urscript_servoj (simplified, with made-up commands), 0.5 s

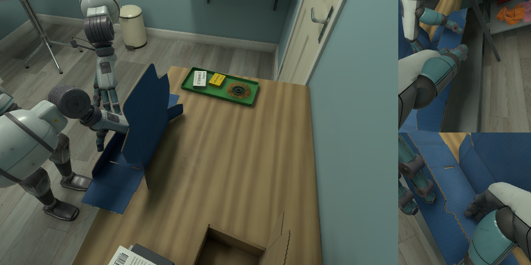R joints 66 39 -67 116 38 -78 38, 594 -46 834, -13 -13 -98, 86 48 -18, 109, tips 21 -5 153, 30 121 155, 6 126 154. L joints 73 63 -78 130 59 -54 7, 482 150 855, -6 11 -99, -49 86 13, 35, tips 72 -128 92, 37 -177 119, 5 -190 125. Torso joints 496. Base. Camera 972 -471 1529, -14 61 -78, 97 23 0
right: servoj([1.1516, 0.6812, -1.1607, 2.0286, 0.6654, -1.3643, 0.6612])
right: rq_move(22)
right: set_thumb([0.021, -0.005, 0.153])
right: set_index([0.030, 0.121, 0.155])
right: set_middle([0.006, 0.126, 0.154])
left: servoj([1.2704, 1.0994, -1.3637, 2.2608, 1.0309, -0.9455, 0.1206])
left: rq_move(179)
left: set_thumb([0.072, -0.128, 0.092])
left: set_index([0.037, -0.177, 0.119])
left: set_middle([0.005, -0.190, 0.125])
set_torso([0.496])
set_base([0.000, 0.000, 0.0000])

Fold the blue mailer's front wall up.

right: servoj([1.1566, 0.6721, -1.1673, 2.0026, 0.6988, -1.3930, 0.6540])
right: rq_move(60)
right: set_index([0.029, 0.121, 0.154])
right: set_middle([0.006, 0.112, 0.156])
left: servoj([1.1974, 1.1602, -1.3722, 2.3064, 0.9574, -0.8542, 0.1368])
left: rq_move(180)
left: set_index([0.038, -0.178, 0.119])
left: set_middle([0.007, -0.190, 0.126])
set_base([0.000, 0.000, -0.0002])
